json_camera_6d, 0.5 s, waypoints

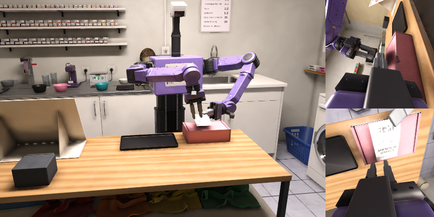R 169 33 1239, 18 94 30, 98 -20 4, 24. L 220 30 1352, -78 20 -59, 1 95 30, 0. Base. Camera 1384, -1 -96 -28
{"right": {"position": [0.169, 0.033, 1.239], "rotation": [-0.096, -0.283, 0.954, 0.979, -0.201, 0.039], "gripper": 0.024}, "left": {"position": [0.220, 0.030, 1.352], "rotation": [-0.625, -0.228, 0.746, 0.012, 0.953, 0.301], "gripper": 0.000}, "base": [0.000, 0.000, 0.000]}

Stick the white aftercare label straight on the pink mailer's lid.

{"right": {"position": [0.206, 0.075, 1.256], "rotation": [-0.097, -0.278, 0.956, 0.995, -0.041, 0.089], "gripper": 0.024}, "left": {"position": [0.222, 0.051, 1.352], "rotation": [-0.632, -0.369, 0.681, -0.004, 0.881, 0.474], "gripper": 0.000}, "base": [0.000, 0.000, 0.000]}
